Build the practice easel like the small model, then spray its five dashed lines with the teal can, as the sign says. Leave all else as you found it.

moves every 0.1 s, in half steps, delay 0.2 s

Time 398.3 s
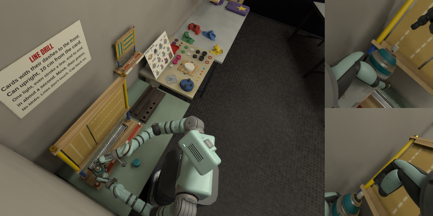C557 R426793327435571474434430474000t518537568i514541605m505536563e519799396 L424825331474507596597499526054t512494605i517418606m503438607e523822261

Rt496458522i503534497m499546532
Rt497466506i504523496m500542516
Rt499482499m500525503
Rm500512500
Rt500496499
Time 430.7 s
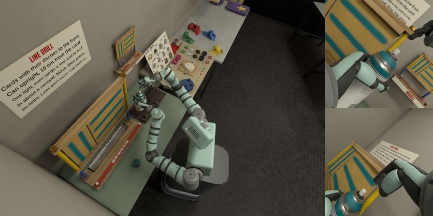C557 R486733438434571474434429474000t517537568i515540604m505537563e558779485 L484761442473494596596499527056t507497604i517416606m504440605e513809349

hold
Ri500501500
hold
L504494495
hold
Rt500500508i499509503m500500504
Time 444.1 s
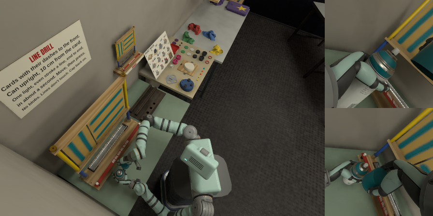C557 R466812334502600500400502495049t513510604i518572605m503572605e505789408 L455839329453495588589498546057t506497604i515416606m505439605e552858257

R467496460501492504500
R481516479
R495524493
R501516502500500503500
hold
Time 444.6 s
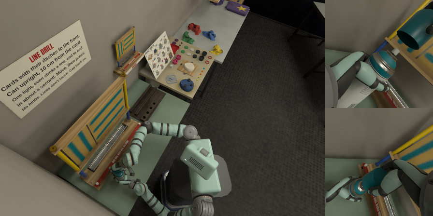C557 R457809324501600501401501489049t513510604i518572605m503572605e502788394 L455839329454495588589498546057t506497604i515416606m505439605e552858257

hold
hold
R504506499502500499500
R504518499503500498500 Lt504471499i499516502m500506498
R504524499505500497500
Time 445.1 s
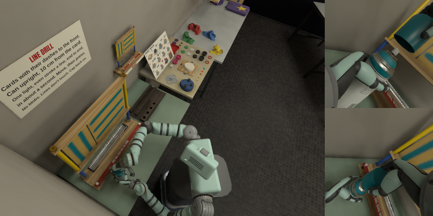C557 R458811324500600500401500488049t513510604i518572605m503572605e502790394 L455839329454495588589498546057t506497604i515416606m505439605e552858257

R504528499
R504532499502500499500
R503534500
R503528500
R503522500
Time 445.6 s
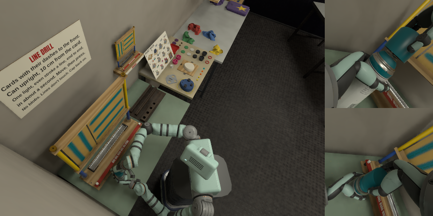C557 R458819324502600503401503489049t513510604i518572605m503572605e502794394 L455840329454495588589498546057t507497604i516415605m505439605e552858257

R503518500
R502518499
R502520499
R500524500t503534491i499479497m501489499
R500522500
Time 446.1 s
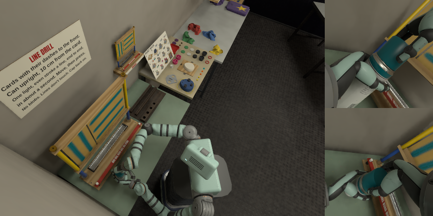C557 R459824324502600503401502488049t513509604i518571605m503571604e502798395 L455840329453495588588499547057t506497604i516415605m505439606e552858257

hold
hold
R500500500
R502482499500500500500 Lt503478500i499513502m500505498
R502482499 Lt501493500i500504501m500502499
Lt499500500i500499500m500499500
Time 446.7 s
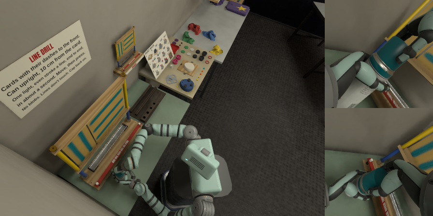C557 R459824324502600503401502489049t513509604i517571605m503571605e502798395 L455840329454495588589499546057t507497604i516415605m505439606e552858257

Rt502533492i500478497m501487498 Lt498501500i499498499m500498500
Lm500497500
Lt498500501m500497500
Lt499503501i500499500m500493500
Lt502508499i501498500m500483500
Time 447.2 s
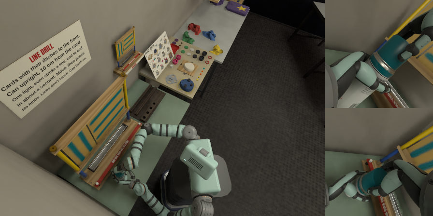C557 R458823324501600503401501489049t513510604i518572605m503572606e502797395 L455840329453496588589498546064t508502604i516413605m505437606e552858256

Lt504507499i501498500m499479500
Lt506506498i502498499m499479499
Lt505504499
Lt504501499
Lt504498501m500498500
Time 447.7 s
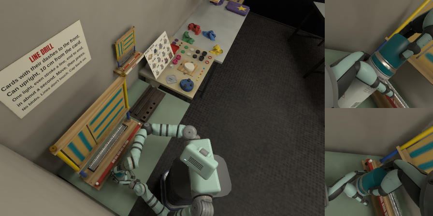C557 R458823324501600503401501489049t513510605i518572605m503572606e502797395 L455840329453495588588498547081t511512602i517412604m504416606e552858257

Lt502497501i500497499
Lt502497501
Lt501497501
Li500499500
Lt499498500i500501500
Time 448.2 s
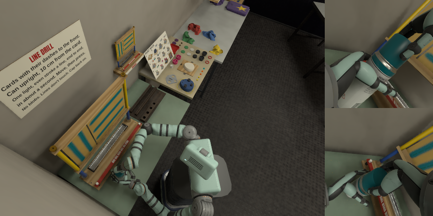C557 R458823324501600503401501489049t513510605i518572605m503572606e502796395 L455840329453495588588498547081t516513602i518411604m504410605e552858257

hold
Lt498498500
hold
L501496502t499498500
hold
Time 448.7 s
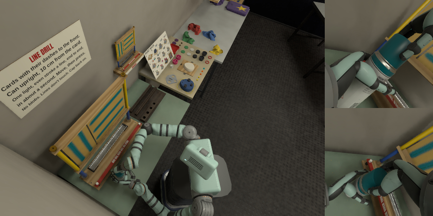C557 R458823324501600503401501489049t513510605i518572605m503572606e502797395 L455840329453495588589498546081t516510603i518411604m504410605e552858257

Lt499498500
Rt504533491m501487497 Lt498498500
Lt498498500
hold
hold
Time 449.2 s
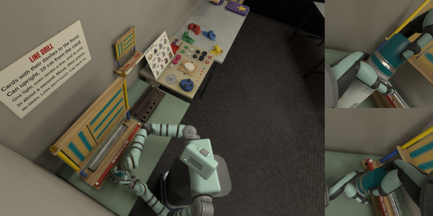C557 R458823324501600503401501489049t513510605i518572605m503572606e502797395 L455840329453495588589498546081t514507603i518411604m504410605e552858257

hold
hold
hold
hold
hold
Lt501500500
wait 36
Rt501533491
hold
hold
hold
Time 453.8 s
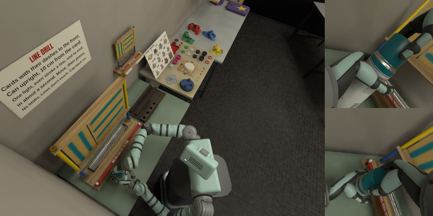C557 R458823324501600503401501489049t514510605i518572605m503572605e502797395 L455840329453495588589498546081t513506603i518411604m504410605e552858257

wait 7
Rt503533491i498477496
hold
hold
Lt501500500
hold
